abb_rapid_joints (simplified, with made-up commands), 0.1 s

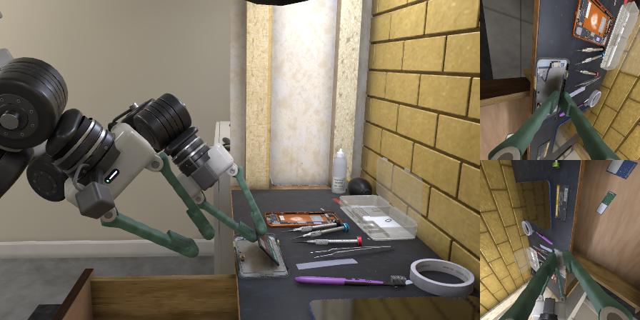R joints 45 -6 -21 124 21 -92 -107, 617 -100 119, 65 29 -70, -68 -19 -71, 13. L joints 61 6 -26 99 -34 -81 -29, 710 94 45, 64 -11 -76, 77 2 64, 2. Torso joints 345. Camera 652 -605 333, 4 97 -22, 100 -4 0
T_ROB_R: MoveAbsJ [45.4,-6.0,-21.3,124.3,20.9,-92.2,-107.3], v10, fine, tool0;
T_ROB_R: g_MoveTo 13.0;
T_ROB_L: MoveAbsJ [61.1,5.6,-25.9,99.2,-34.2,-80.7,-28.6], v10, fine, tool0;
T_ROB_L: g_MoveTo 2.5;
Set_torso [345.1];

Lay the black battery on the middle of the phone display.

T_ROB_L: MoveAbsJ [61.1,5.7,-26.2,99.1,-34.0,-80.4,-28.5], v20, fine, tool0;
T_ROB_L: g_MoveTo 0.0;
